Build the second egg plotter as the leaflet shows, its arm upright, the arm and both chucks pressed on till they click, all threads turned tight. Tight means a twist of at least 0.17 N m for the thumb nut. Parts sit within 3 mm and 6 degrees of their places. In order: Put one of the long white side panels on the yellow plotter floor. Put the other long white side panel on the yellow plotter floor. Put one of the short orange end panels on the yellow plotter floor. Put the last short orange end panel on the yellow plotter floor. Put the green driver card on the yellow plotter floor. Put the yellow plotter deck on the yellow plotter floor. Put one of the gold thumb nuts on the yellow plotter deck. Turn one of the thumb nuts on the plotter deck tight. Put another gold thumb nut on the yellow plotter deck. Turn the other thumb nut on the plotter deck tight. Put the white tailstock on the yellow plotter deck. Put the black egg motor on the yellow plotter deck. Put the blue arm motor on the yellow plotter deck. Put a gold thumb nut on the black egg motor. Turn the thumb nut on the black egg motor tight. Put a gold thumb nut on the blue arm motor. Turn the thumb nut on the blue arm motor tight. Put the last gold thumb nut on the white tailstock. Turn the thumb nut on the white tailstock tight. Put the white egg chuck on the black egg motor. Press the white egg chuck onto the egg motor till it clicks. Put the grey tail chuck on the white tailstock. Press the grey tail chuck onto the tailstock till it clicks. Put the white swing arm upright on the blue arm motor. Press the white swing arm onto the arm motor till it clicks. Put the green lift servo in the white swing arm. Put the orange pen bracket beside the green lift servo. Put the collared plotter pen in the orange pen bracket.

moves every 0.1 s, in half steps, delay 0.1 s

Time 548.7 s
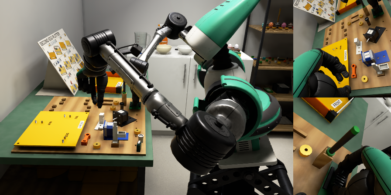C523 R493626536501600499503501600019t515529624i524562626m506563625r490540561l479540555e535547576 L469585439500600500536500407014t515467624i523439625m507438625r490460566l479461560e531573365

R502486499
hold
Rr500501498l500501498
hold
hold
R500484500t503522493r499501499l500501499
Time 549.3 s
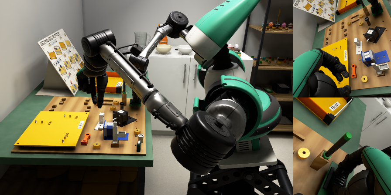C523 R493623536501600499503501600019t515529624i524562626m506563625r491541557l479541551e536546576 L469585439500600500536500407014t515467624i523439625m507438625r490460566l479461560e531573365

R500464500e512484498
R500434500e524472499
R501410502r500502500
R498394505
R494396510
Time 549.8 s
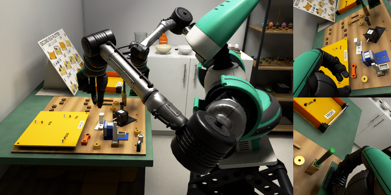C523 R493609536501600499503501600019t515529624i524562626m506563625r490542556l478541551e540542576 L469585439500600500536500407014t515467624i523439625m507438625r490460566l479461560e531573365

R484408522502502499500
R473426535e519486501
R461446555502502499500
R451462569500504500500
R439474582500504500500
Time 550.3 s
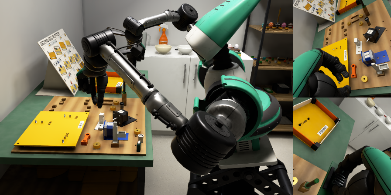C523 R487589545502600499504501600019t515529624i524562626m506563625r490543556l478541551e546538578 L469585439500600500536500407014t515467624i523439625m507438625r490460566l479461560e531573365

R434484589502504499500
R431492593
R431496593503502501500e487514505
R431498593501502502500e483512498
R431500591501502502500
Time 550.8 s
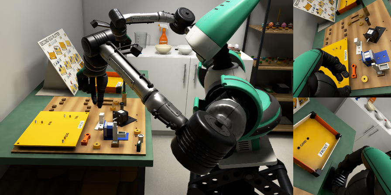C523 R470586568503600499507500600019t515529624i524562626m506563625r490543556l478541551e544542581 L469585439500600500536500407014t515467624i523439625m507438625r490460566l479461560e531573365

R431506591503502501500
R431508591503502501500
R431516588503504501500
R434524585
R444538573
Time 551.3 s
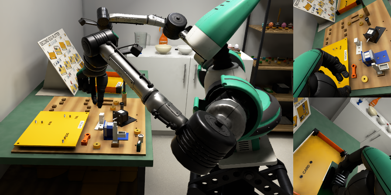C523 R454588591504600500510500599019t515529624i524562626m506563625r490543556l478541551e535548577 L469585439500600500536500407014t515467624i523439625m507438625r490460566l479461560e531573365

R455550560501502502500
R468570542
R477588526503502501500
R487600514
R492602506
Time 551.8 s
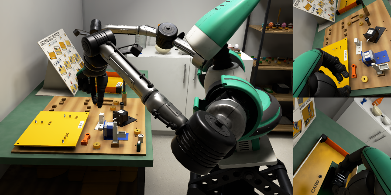C523 R445605603504600500512499599019t515529624i524562626m506563625r490543556l478541551e526559574 L469585439500600500536500407014t515467624i523439625m507438625r490460566l479461560e531573365

R497594504
R500580500
R502556499e501528515
R502536499e501520511
R500516500
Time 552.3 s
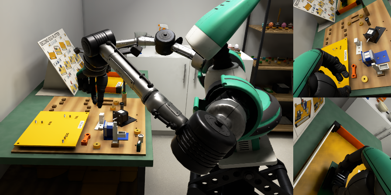C523 R445625604504600501512499599019t515529624i524562626m506563625r490543556l478541551e525567578 L469585439500600500536500407014t515467624i523439625m507438625r490460566l479461560e531573365

hold
R499496498
hold
hold
hold
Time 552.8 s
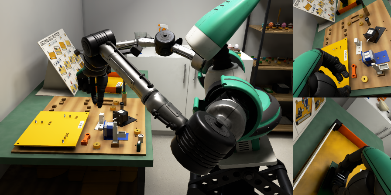C523 R445626604503600501512499599019t515529624i524562626m506563625r490543556l478541551e525568579 L469585439500600500536500407014t515467624i523439625m507438625r490460566l479461560e531573365

R501500502498500505500
R503502501498498508500
R504506503
R504508503498500505500
R501510502499500503500
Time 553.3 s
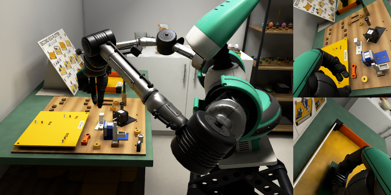C523 R445627604500600500511500599019t515529624i524562626m506563625r490543556l478541551e527568581 L469585439500600500536500407014t515467624i523439625m507438625r490460566l479461560e531573365

R501508502
hold
hold
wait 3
R500500500
R500502500
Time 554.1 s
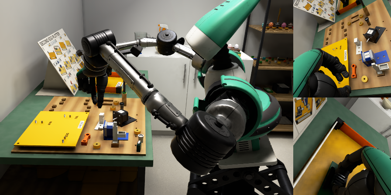C523 R445628604499600500511501599019t515529624i524562626m506562625r490543556l478541551e528568582 L469585439500600500536500407014t515467624i523439625m507438625r490460566l479461560e531573365

hold
R502502499
hold
hold
R500502500
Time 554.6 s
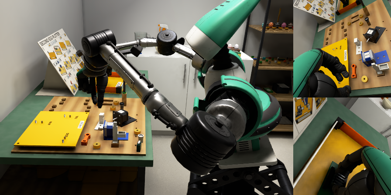C523 R445629604498600500511501599019t515529624i524562626m506563625r490543556l478541551e528568582 L469585439500600500536500407014t515467624i523439625m507438625r490460566l479461560e531573365

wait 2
Rt501512497i499494498m500495498
Rt500499500i500499500m500499500
Ri500501500m500501500
Rt500498500i500502500m500502500
Rt500499500i500503500m500503500
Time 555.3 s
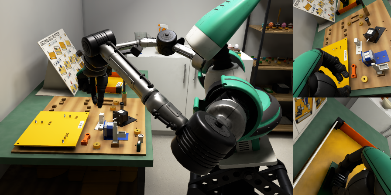C523 R445629604499600500511501599022t515526625i524563626m506563625r490543556l478541551e528568582 L469585439500600500536500407014t515467624i523439625m507438625r490460566l479461560e531573365

Rt500498500i500503500m500503500
Rt500495500i500507500m500506500r500498503l500500502
Rr500499503l500499503
Rt500498500m500504500r500498506l501498506
Rl500499504
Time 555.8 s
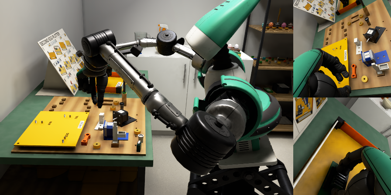C523 R445629604499600500511501599033t515522625i524571626m506570625r490542559l478541553e528569582 L469585439500600500536500407014t515467624i523439625m507438625r490460566l479461560e531573365

hold
Rr500500502l500500502
R500496500r500500502
R502488499r500500502
R502474499r500500502l501500502
R502460499500496500500
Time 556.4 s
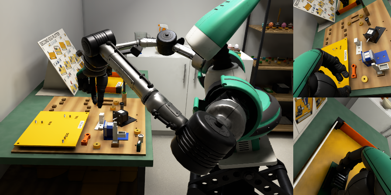C523 R445628604499600500511501599034t515522625i524571626m506571625r490541564l478540558e528568582 L469585439500600500536500407014t515467624i523439625m507438625r490460566l479461560e531573365

R500452500501490502500r500499501
R502452499499482503500r500499501
R503462501499476503500
R501474502500472504500
R500486500500476504500
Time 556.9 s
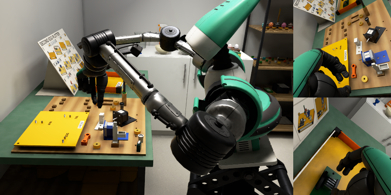C523 R445618604497600499500501600034t515522625i524571626m506571625r490540566l479540559e532563585 L469585439500600500536500407014t515467624i523439625m507438625r490460566l479461560e531573365

R500494500499482503500
R500498500500490500500
R500500500500496500500
hold
hold
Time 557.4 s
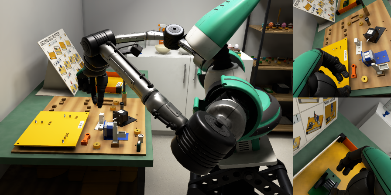C523 R445616604496600499486501599034t515522625i524571626m506571625r490540566l479540559e536562588 L469585439500600500536500407014t515467624i523439625m507438625r490460566l479461560e531573365

B500499500
B502492500
B504478500
B507462500
B509450500
B511443500
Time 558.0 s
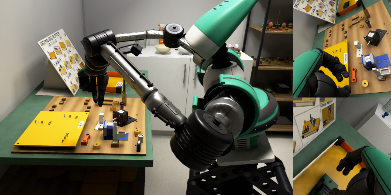C523 R445616610495600499486500599034t515522625i524571626m506571625r490540566l479540559e536562596 L469585446500600501536501407014t515467624i523439625m507438625r490460566l479461560e531573373

B511443500
B511448501
B509459501
B505473500
B502488499
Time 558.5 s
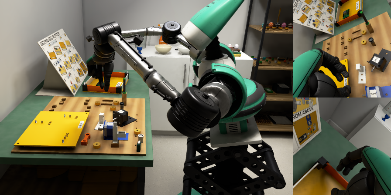C523 R445617639495600498486501599034t515522625i524571626m506571625r490540566l479540559e536562623 L469585475500600500536500407014t515467624i523439625m507438625r490460566l479461560e531573400

hold
hold
hold
hold
hold
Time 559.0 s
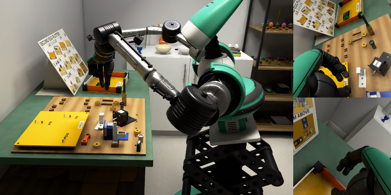C523 R445616641495600499486500599034t515522625i524571626m506571625r490540566l479540559e536562626 L469585476500600500536500407014t515467624i523439625m507438625r490460566l479461560e531573403

hold
hold
R499494494500496500500t500497500i500503500m500504500 L494498494502492499500t500505500i500496500m500496500
R499490485501490502500t500491500i500509500m500509500 L485496488501480497500t500510500i500490500m500490500
R495482464499480503500t500486500i500514500m500514500 L464494470502462495500t500515500i500485500m500485500
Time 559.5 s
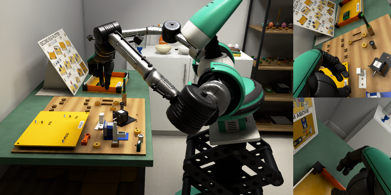C523 R445616641496600499485501599035t515522625i524572626m506572625r490540566l479540559e536562626 L469585477500600500538500407015t515468624i523438625m507438625r490460566l479461560e531574403

R491478439499472503500t500483500i500517500m500517500 L443496453505448493500t500518500i500482501m500483501
R485478413499466503500t500482500i500518500m500518500 L426504437507440492500t500519500i500482500m500482500
R481482397499466503500t500485500i500514500m500515500 L417512429508438494500t500519500i500482500m500482500
R480486390497466504500 L411522425506438494500t500518500i500483500m500482500
R482490389497468504500 L412528427506440494500i500488500
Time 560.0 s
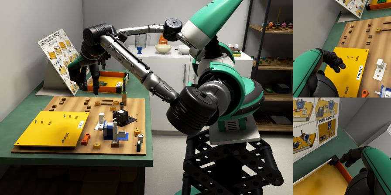C523 R442612625493600497463500593082t515499625i524596626m506596625r490540566l479540559e537559625 L455585465505600506573501431065t515493625i523413625m507413625r490460566l479461560e531574403

R482494389497468504500m500501500 L415538430505442497500
R481496388497468504500e480488470 L419548432506444499500e493500504
R480498389497470504500 L423564436506446499500
R481498388497470504500 L431572442507450501500
R481500388496470502500 L443586453505454502500
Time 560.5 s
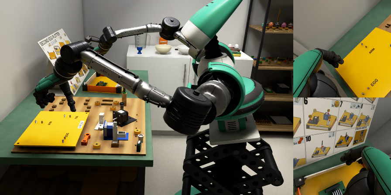C523 R436610597492599493439500579090t515495625i524599626m506599625r490540566l479540559e532557619 L433595449504599516597500474089t515505625i523401625m507401626r490460566l479461560e529575404

R482500389496470502500 L455590463505460502500
R480502389496472502500 L472586477503468501500
R480504390496472502500 L483576484503478501500
R480504389496470502500 L493554495501486502500
R480504390497470504500 L496532497501492502500
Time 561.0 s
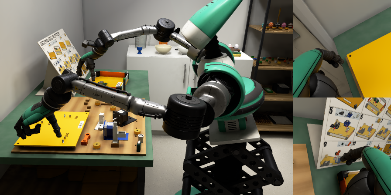C523 R431611568493599489421501561090t515495625i524599626m506599625r490540566l479540559e525558608 L422616441499598520600500506089t515505625i523401625m507401626r490460566l479461560e527579404

R482508389496470505500e475506445 L500512500
R482510389495470503500
R482514389496470502500
R480516390496468502500
R481522395495466503500
